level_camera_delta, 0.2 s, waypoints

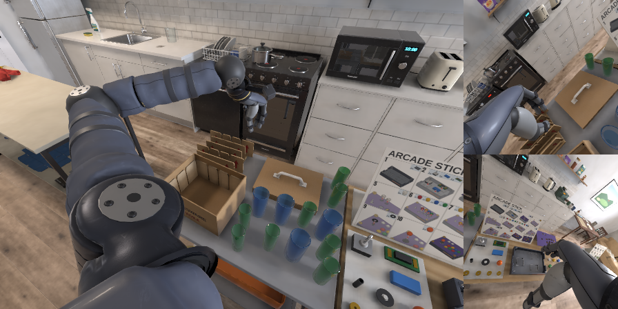R 452 205 -26, 0 100 0, 81 0 58, 96, tips 15 -12 123, 21 106 124, 4 106 125, -13 107 122, -28 104 102. L 74 359 538, 0 100 -1, -65 -1 -76, 20, tips 15 -29 125, 24 -64 125, 6 -64 125, -10 -40 66, -21 -39 60. Base. Head 54 42. Camera 1475, 0 67 74, 100 0 0

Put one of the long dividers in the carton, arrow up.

R500500500 L435554557501494500499t500500500i500500500m501500500r500500500l500500500 B500500500 E500500
